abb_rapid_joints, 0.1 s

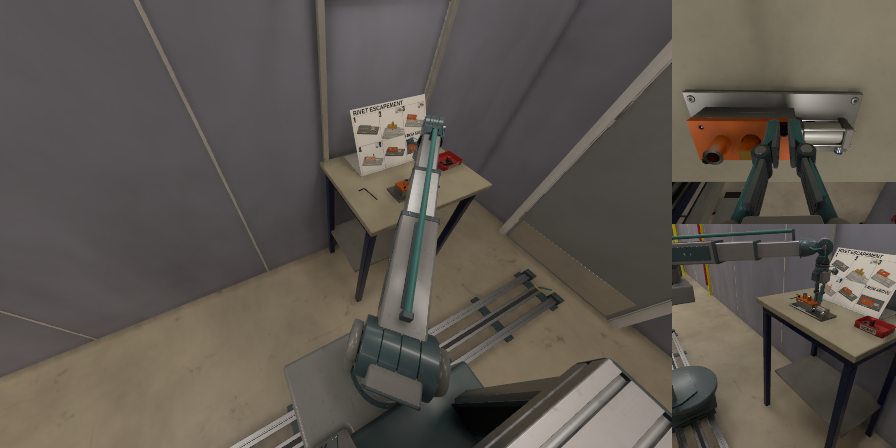R joints 44 96 164 164 0 -95 -48, 615 -548 914, 0 -1 -100, 6 -100 1, 8. Torso joints 573. Base. Camera 24 137 1558, 58 -27 -77, -43 -90 0
MoveAbsJ [44.0,95.7,164.5,164.5,-0.4,-95.3,-47.6], vmax, fine, tool0;
g_MoveTo 8.3;
Set_torso [573.5];
Set_base [0.0,0.0,0.0];

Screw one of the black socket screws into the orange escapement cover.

MoveAbsJ [44.1,95.7,164.5,164.5,-0.1,-95.4,-7.2], vmax, fine, tool0;
g_MoveTo 5.8;
Set_base [0.0,-0.2,0.0];
